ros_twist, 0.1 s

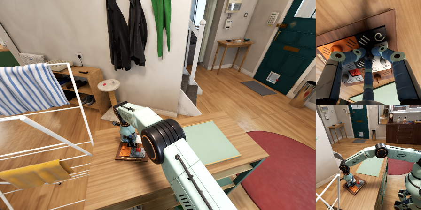R 550 373 863, 2 -2 -100, 62 -78 2, 14, tips 0 -14 146, 14 8 146, -14 8 147. Base. Camera 59 208 1532, 78 -2 -62, -2 -100 0

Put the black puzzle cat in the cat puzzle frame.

twist: {linear: {x: 0.000, y: 0.000, z: 0.000}, angular: {x: 0.00, y: 0.00, z: 0.00}}
gripper: {position: 0.017}
thumb: {thumb_x: 0.000, thumb_y: 0.000, thumb_z: 0.000}
index: {index_x: 0.000, index_y: 0.000, index_z: 0.000}
middle: {middle_x: 0.000, middle_y: 0.000, middle_z: 0.000}
cmd_vel: {linear: {x: 0.000, y: 0.000}, angular: {z: 0.00}}
